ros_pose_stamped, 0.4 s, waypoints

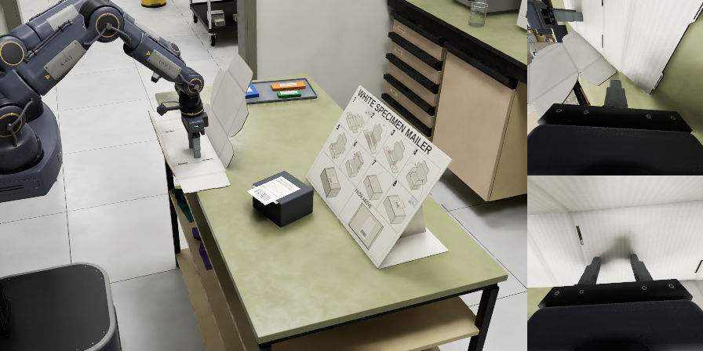R 561 -72 835, 0 0 -100, -2 100 0, 55. L 625 201 855, 25 -80 -54, -2 55 -83, 0. Base. Camera 286 -1653 1740, 25 81 -53, 95 -30 0
right_pose: {position: {x: 0.5608, y: -0.0718, z: 0.8348}, orientation: {x: -0.008, y: 1.000, z: 0.000, w: 0.002}}
right_gripper: {position: 0.0555}
left_pose: {position: {x: 0.6248, y: 0.2012, z: 0.8547}, orientation: {x: -0.065, y: 0.875, z: -0.467, w: 0.106}}
left_gripper: {position: 0.0000}
base: {forward: 0.0000, left: 0.0000, turn_left: 0.000}

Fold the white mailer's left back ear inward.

right_pose: {position: {x: 0.5586, y: -0.0722, z: 0.8220}, orientation: {x: -0.015, y: 1.000, z: 0.001, w: -0.001}}
right_gripper: {position: 0.0556}
left_pose: {position: {x: 0.6572, y: 0.1664, z: 0.8396}, orientation: {x: -0.066, y: 0.876, z: -0.466, w: 0.109}}
left_gripper: {position: 0.0003}
